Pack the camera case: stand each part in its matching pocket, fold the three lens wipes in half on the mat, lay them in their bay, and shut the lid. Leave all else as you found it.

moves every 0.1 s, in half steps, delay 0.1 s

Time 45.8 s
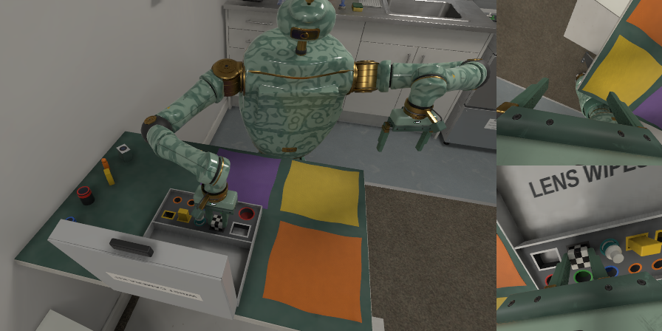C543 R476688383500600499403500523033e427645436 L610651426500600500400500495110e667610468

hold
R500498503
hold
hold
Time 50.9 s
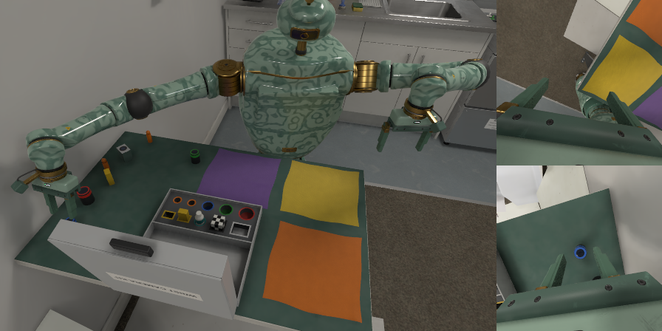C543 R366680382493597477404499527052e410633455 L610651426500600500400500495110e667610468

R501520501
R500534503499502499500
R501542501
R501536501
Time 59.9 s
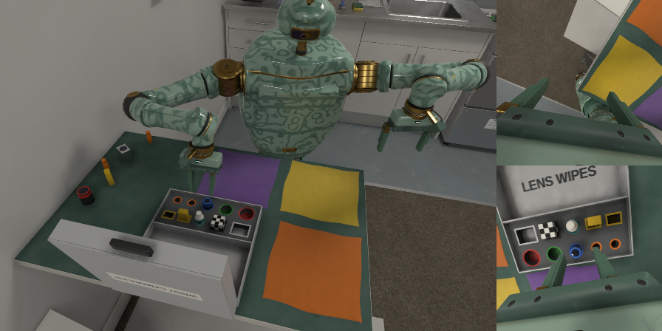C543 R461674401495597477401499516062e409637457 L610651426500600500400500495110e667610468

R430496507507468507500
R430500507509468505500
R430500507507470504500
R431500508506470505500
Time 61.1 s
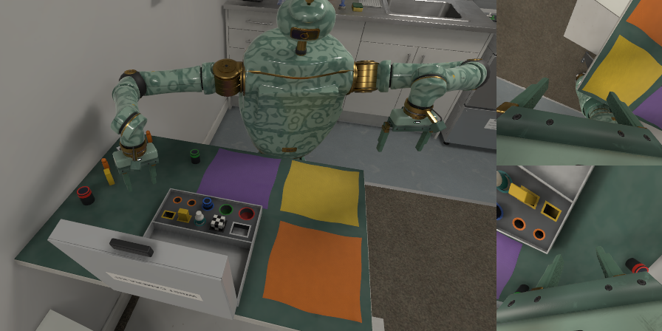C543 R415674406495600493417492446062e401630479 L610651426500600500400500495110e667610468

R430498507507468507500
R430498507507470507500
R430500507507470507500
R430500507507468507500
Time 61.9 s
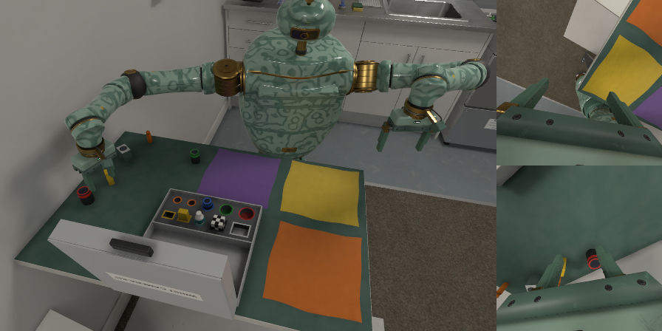C543 R384674409489599501452496413062e401630479 L610651426500600500400500495110e667610468

R428498506507468507500
R431502506506470505500
R439508505506472505500
R462520504503482505500
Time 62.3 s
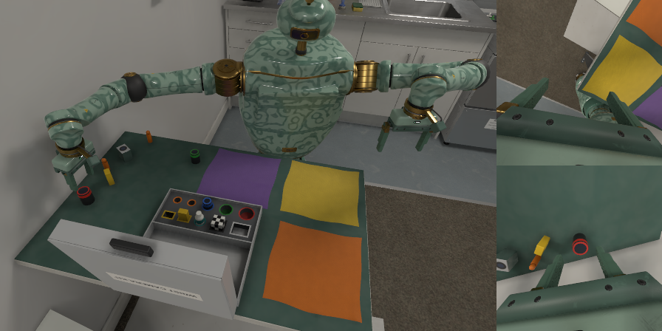C543 R368674410485599503473499404062e401630476 L610651426500600500400500495110e667610468

R486528501
R497520500
hold
R500500500500500500500
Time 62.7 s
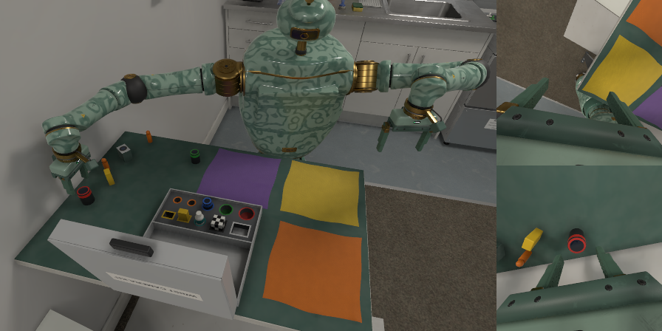C543 R365679410483598504478500402062e402631475 L610651426500600500400500495110e667610468

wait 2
R503510503
R504522504
R504534504
R506540502
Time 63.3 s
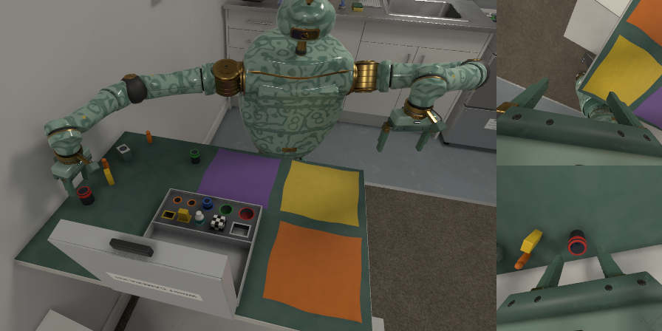C543 R365681410483598504478500402062e401632476 L610651426500600500400500495110e667610468

R506534502
R504526504
hold
hold
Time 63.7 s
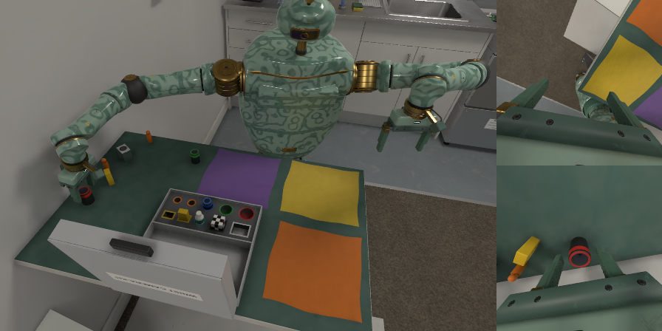C543 R367689411483598504478500402062e401632477 L610651426500600500400501495110e667610468

hold
R500500500500502500460
R500500500500502500460
R501500501500500500460
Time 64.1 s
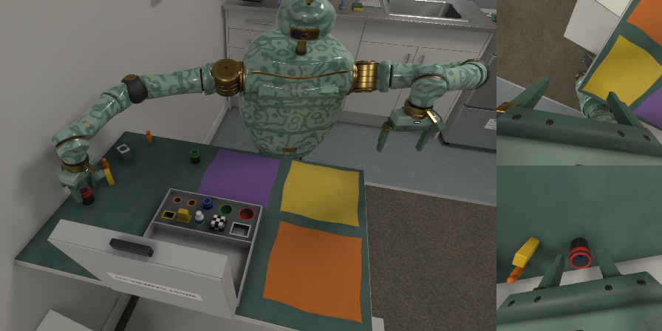C543 R366689411483598504478500403039e401633477 L610651426501600500400501495110e667610468

hold
hold
hold
R499482501
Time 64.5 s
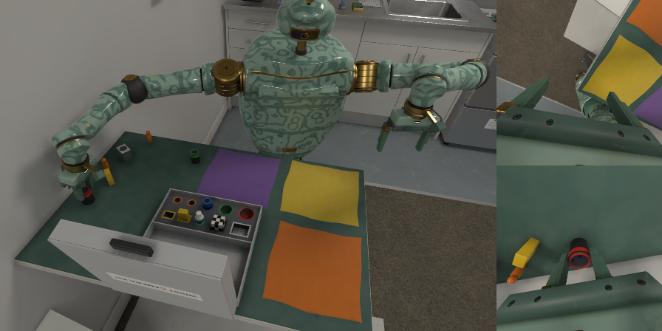C543 R367689411483598504478500402039e401633477 L610651426501600500400501495110e667610468

R499460501
R500434500
R503418500
R508420499
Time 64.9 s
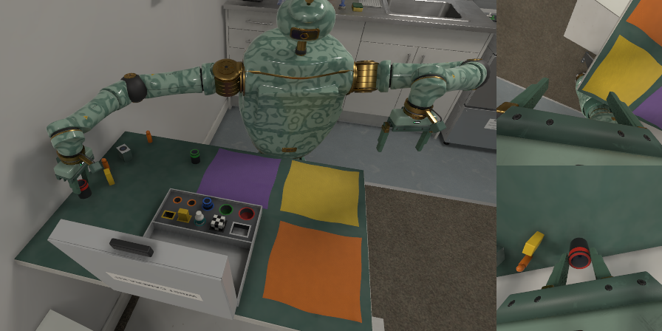C543 R367679411483598504478500402039e401631477 L610651426501600500400501495110e667610468

R521432497
R548458494
R572482491
R586494491
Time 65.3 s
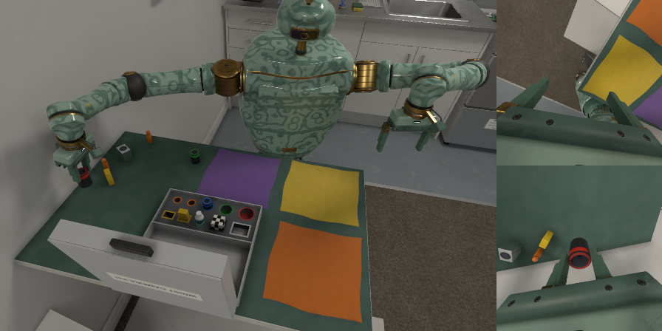C543 R374668410483598504478500403039e401629476 L610651426501600500400501495110e667610468

R589498490
R589500490
R589500490
R589498490
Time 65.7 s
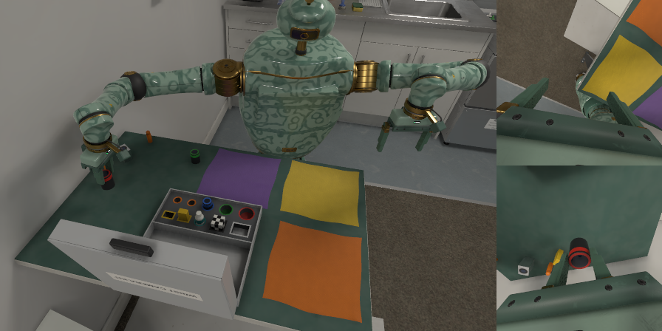C543 R393667408483598504478500402039e401630477 L610651426501600500400501495110e667610468

R589498490
R590498489
R590500489
R589500490e509492468
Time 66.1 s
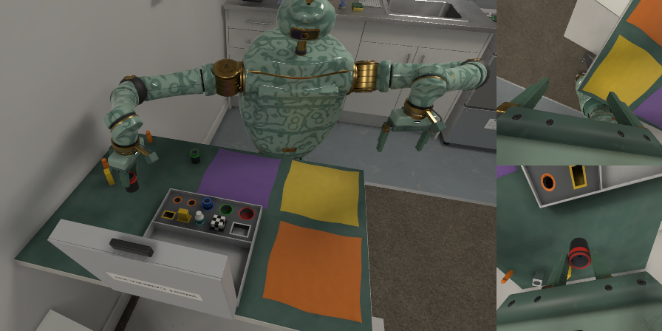C543 R412667405483598504478500403039e402631472 L610651426501600500400501495110e667610468

R589498490e512486465
R589496490e516486458
R589500490e519486455
R587500489e520482456
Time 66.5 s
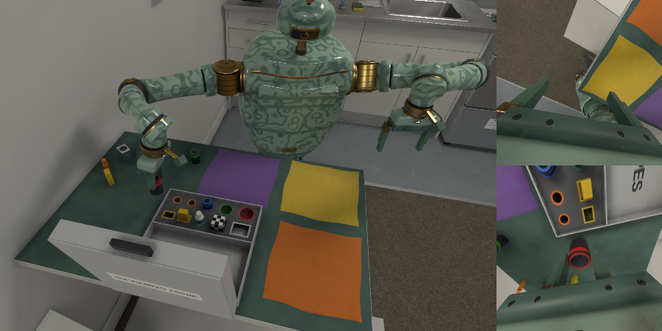C543 R431667403483598504478500403039e405629464 L610651426501600500400501495110e667610468

R587498489e524480455
R587496492e529486449
R587498492e534486447
R587500489e538494445
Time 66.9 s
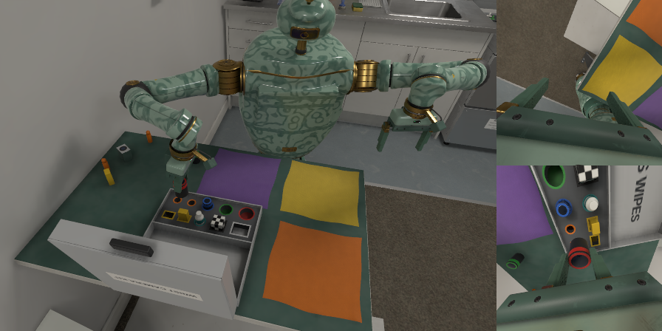C543 R450667401483598504478500403039e411625453 L610651426501600500400501495110e667609468

R587496489e541498445
R589498490e546492445
R587498489e548490449
R587496489
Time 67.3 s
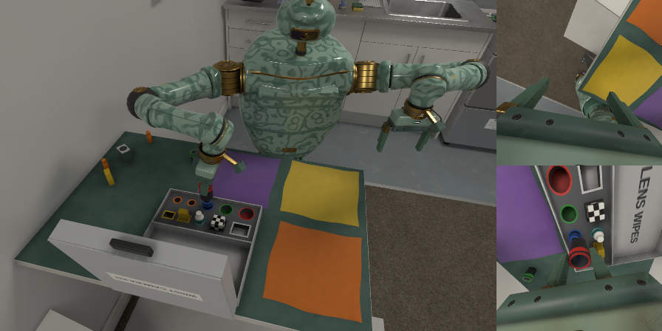C543 R470667398483598504478500402039e420624441 L610651426501600500400501495110e667610468

R586498491
R587500492
R583502491
R568518493
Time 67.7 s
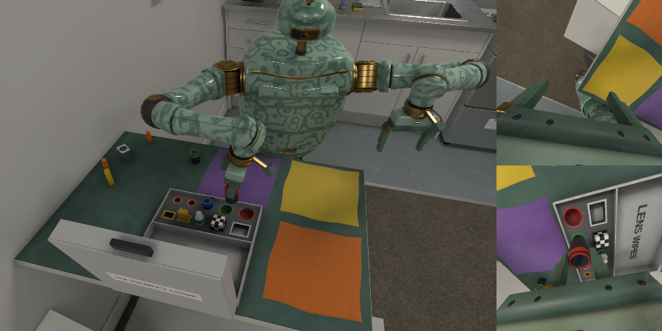C543 R488667396483598504478500403039e433623430 L610651426501600500400501495110e667610468

R546538496
R521546497
R506540500
R499524501
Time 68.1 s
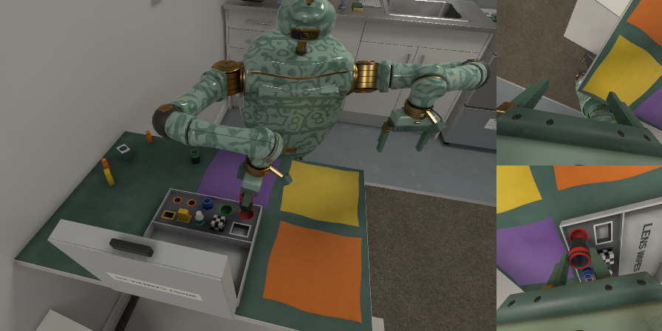C543 R497675395483598504478500403039e441627424 L610651426501600500400501495110e667610468

hold
hold
hold
R503506500
R504512498
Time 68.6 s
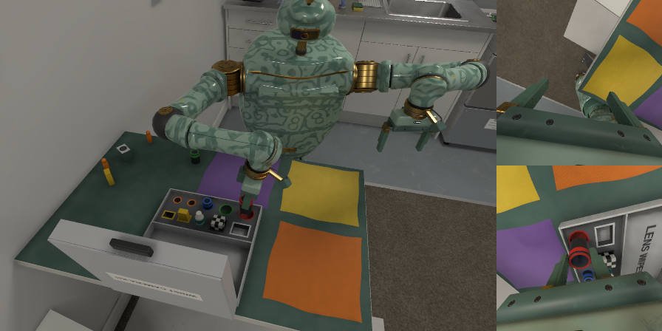C543 R497677395483598504478500403039e441629425 L610651426500600500400500495110e667610468

R503512500
R501510501
hold
R500500500
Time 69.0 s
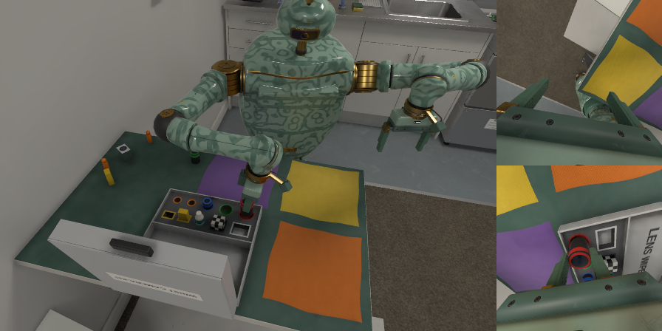C543 R497680395483598504478500403039e442631424 L610651426500600500400500495110e667610468

hold
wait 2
R500500503
R499504501
R499504501
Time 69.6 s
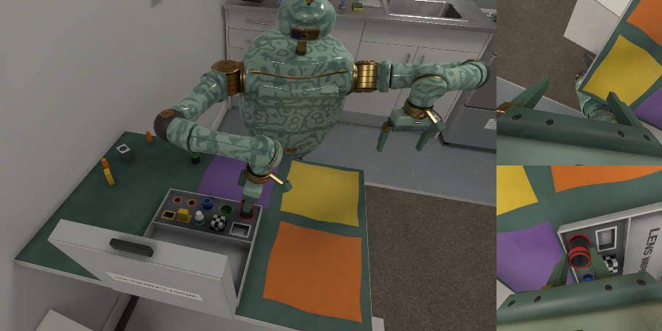C543 R497681395483598504478500402039e442631424 L610651426500600500400500495110e667610468

R500504500
R501506501
R501508501
R499508501
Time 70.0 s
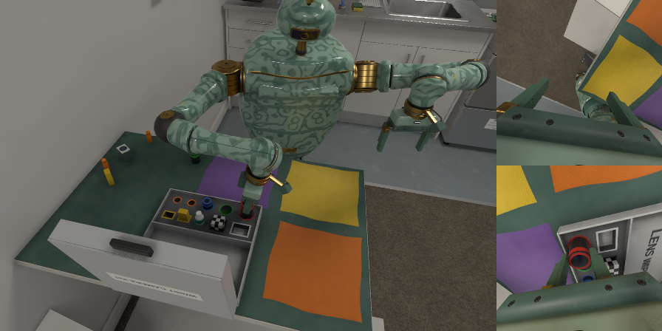C543 R498682395483598504478500402039e442632424 L610651426500600500400500495110e667610468

R499508501
R499508501
R500510500
R500510500
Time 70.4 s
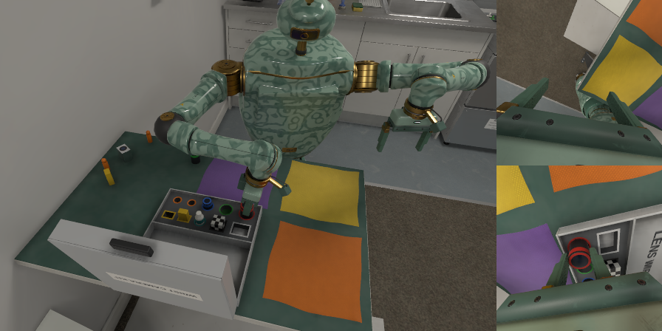C543 R497685395483598504478500403039e442633424 L610651426500600500400500495110e667610468

R501508501e503514500
R500508503
R499508501
R499506501
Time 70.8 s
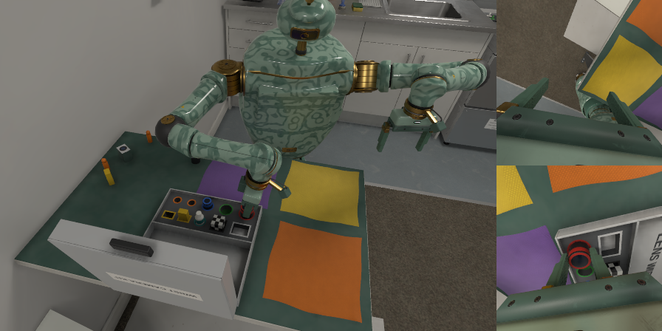C543 R497687395483598504478500402039e442636424 L610651426500600500400500495110e667610468

R500498500
hold
hold
R500498503
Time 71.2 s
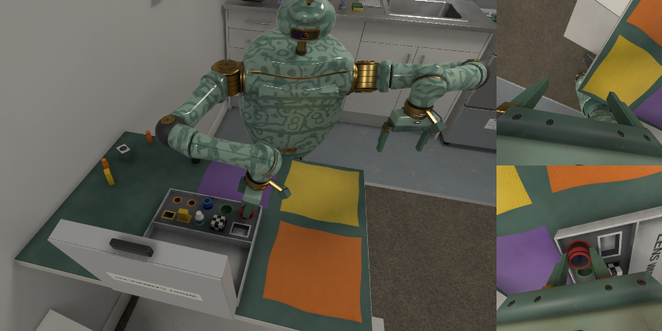C543 R497687394483598504478500402039e442636424 L610651426500600500400500495110e667610468

hold
hold
R499498501500500500510
R499498501500500500509
hold
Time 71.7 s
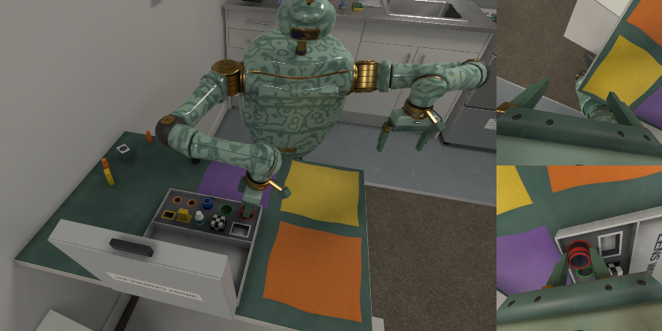C543 R497687395483598504478500403049e442636425 L610651426500600500400500495110e667610468

hold
hold
hold
R500482500
R499460501
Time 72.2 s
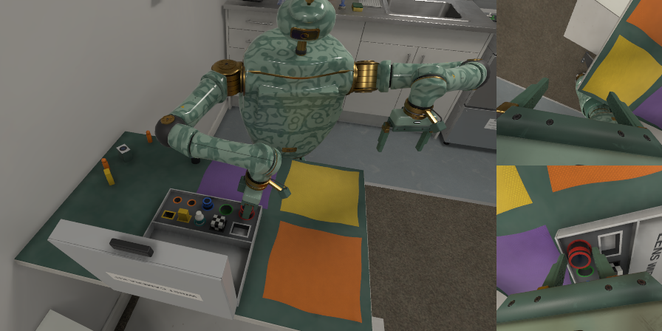C543 R497685395483598504478500402048e442635424 L610651426501600500400501495110e667610468

R496440504
R492434506
R493456505
hold
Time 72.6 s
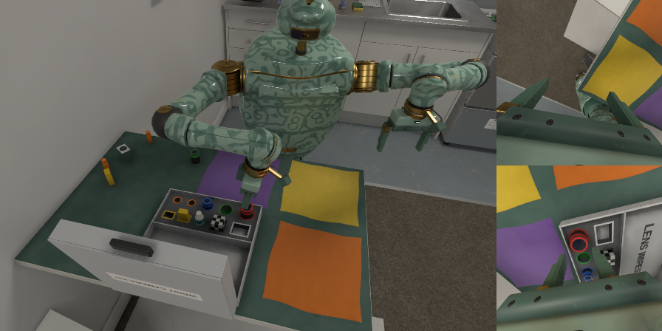C543 R496674395483599504478500402048e441628425 L610651426500600500400500495110e667610468

hold
R499500501
R495498506500502500508
R470496519500506500500
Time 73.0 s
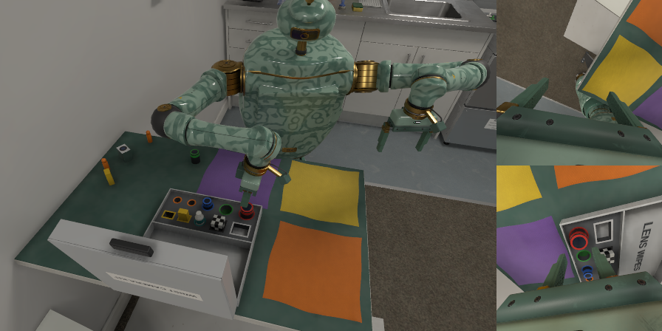C543 R496674396483598504478500403048e440627425 L610651426500600500400500495110e667610468

R443494535499508499500
R428494545499510499500
R424498547500512500500
R425500546500512500500
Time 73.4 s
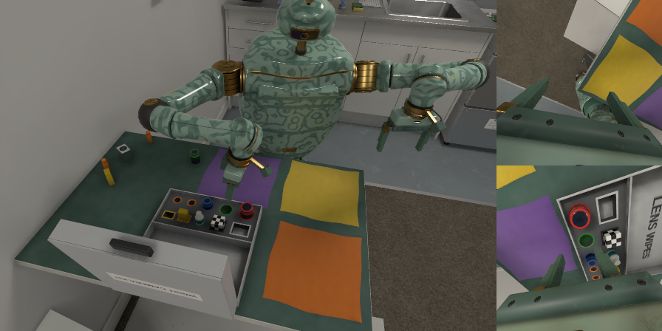C543 R483673403484599504471499404056e430627432 L610651426500600500400500495110e667610468

R426498547500512500500
R425498548501510501500
R422498549501510501500
R424500547501512499500
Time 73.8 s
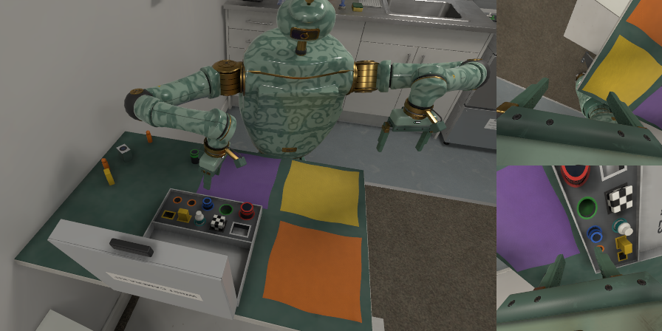C543 R467673413485599505464499407056e416628446 L610651426500600500400500495110e667610468

R424500547501512499500
R424500547501512501500
R424498547501512501500
R424498547500510500500
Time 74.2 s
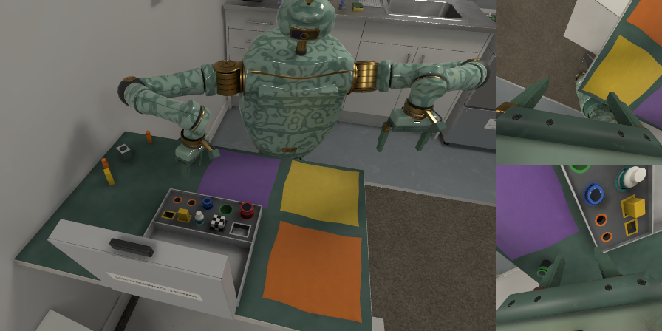C543 R450673423486599507455500411056e405628464 L610651426500600500400500495110e667610468

R424500547500510500500
R424500547500512500500
R425498546500512500500
R425498546500512500500
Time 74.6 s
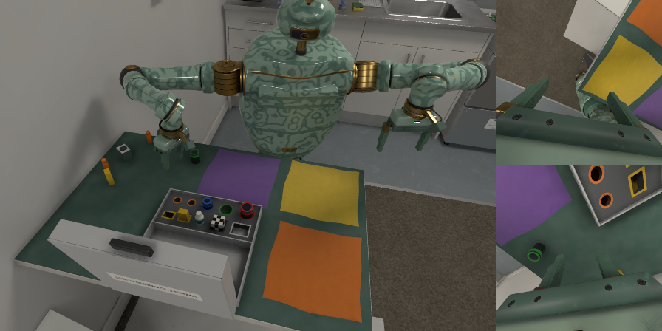C543 R434673433487599507448500415056e400628486 L610651426500600500400500495110e667610468

R424500547501512501500
R424500547501510501500
R424498547500510500500
R425498546499512501500
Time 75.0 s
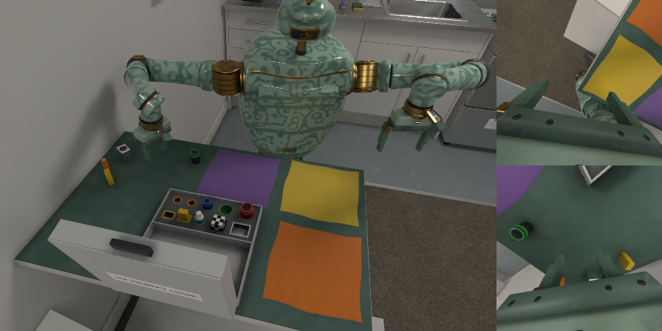C543 R417673443488599508441500419056e400628504 L610651426500600500400500495110e667610468

R425498546499512501500
R425500546500512500500e516500554
R424500547500512500500e517500550
R425500546500510500500e517496541
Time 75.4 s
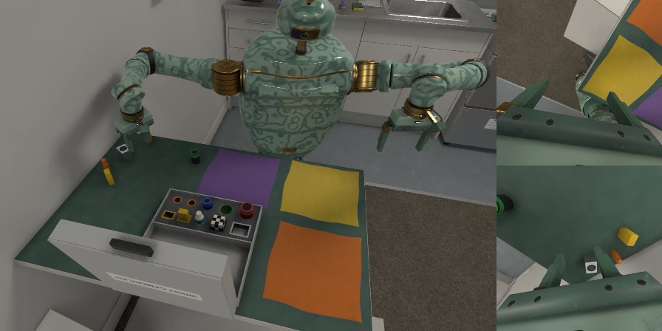C543 R400673453490599509434500425056e403627519 L610651426500600500400500495110e667610468

R425500546501510501500e515494535
R430506542501510501500e512498526
R441516536500510500500
R466528520
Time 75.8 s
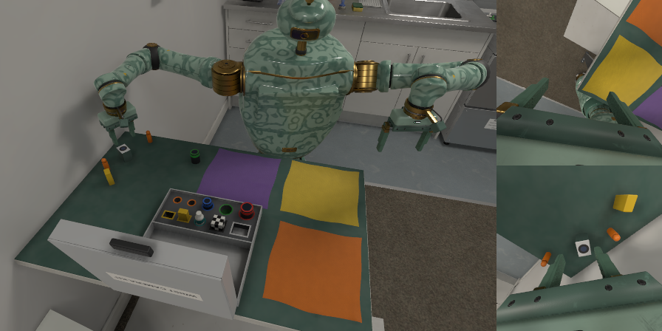C543 R385674463491599510429500430056e407627527 L610651426500600500400500495110e667610468

R489534506
R500524500
hold
R500500500
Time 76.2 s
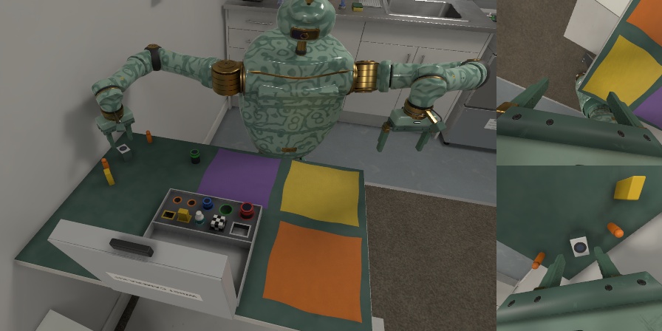C543 R382680464491599510428500431056e407628528 L610651426500600500400500495110e667610468

hold
hold
R500508500
R500520500
R499534499499500501500
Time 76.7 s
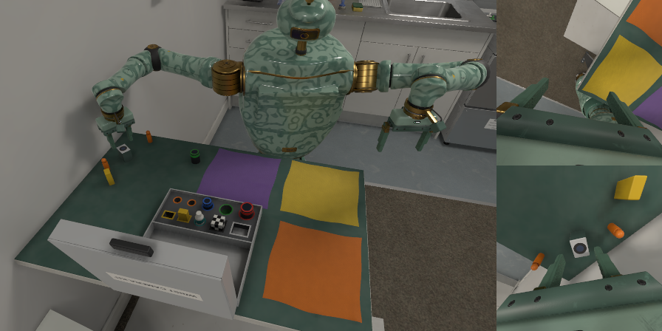C543 R382681464491599510428500431056e407629528 L610651426500600500400500495110e667610468

R497542497e500522500
R497536500e500520497
R499524501e500512497
R500512500
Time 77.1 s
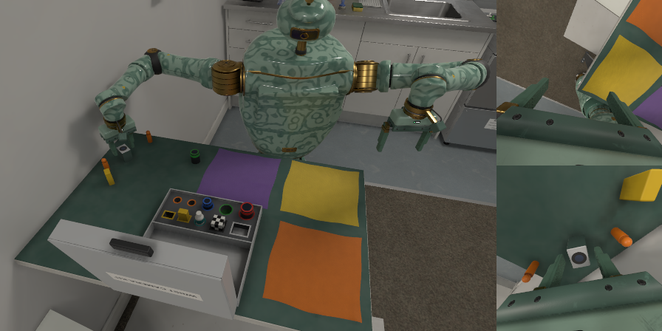C543 R381689464490599510428500431056e407632528 L610651426500600500400500495110e667610468

hold
hold
hold
R500498500500500500460
R500498500500500500460
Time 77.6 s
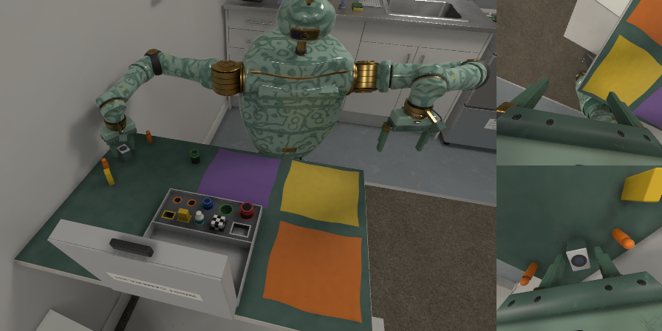C543 R381690464490599509428499431056e407633528 L610651426500600500400500495110e667610468

R501500501500500500460
R501500501500500500490
R501500501500500500490
R500500500500500500490
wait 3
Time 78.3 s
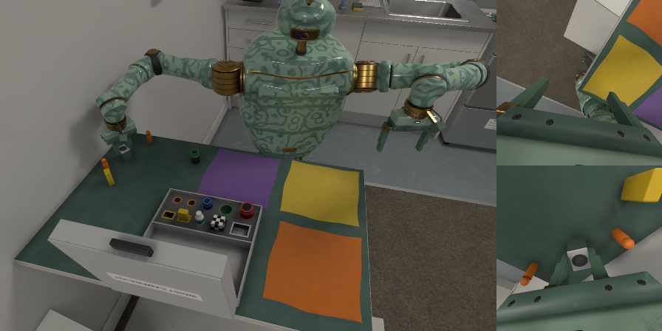C543 R381690464490599509427499431033e407633528 L610651426501600500400501495110e667610468

hold
R499482501
R499460501
R501436501e498476496
R501420499e497472492
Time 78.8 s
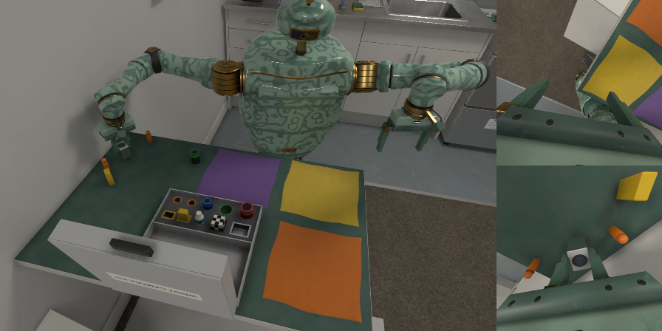C543 R381685464490599509427499431033e407631528 L610651426501600500400501495110e667610468

R508422494e497470492
R519436485503498500500e493476486
R539460471503494500500
R557484457500490500500
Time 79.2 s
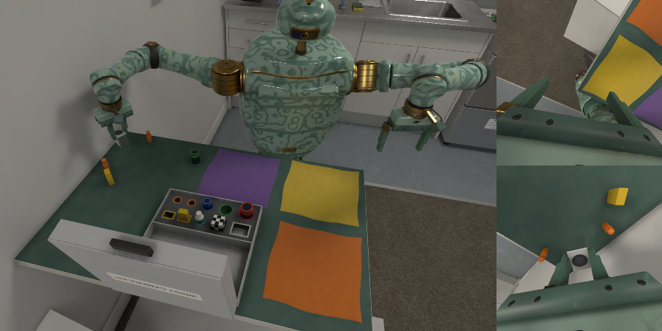C543 R384669461490599510428499430033e407625527 L610651426501600500400501495110e667610468

R566496449500490500500
R570500448500490500500
R570500448499490499500
R570498448499490499500e484512440
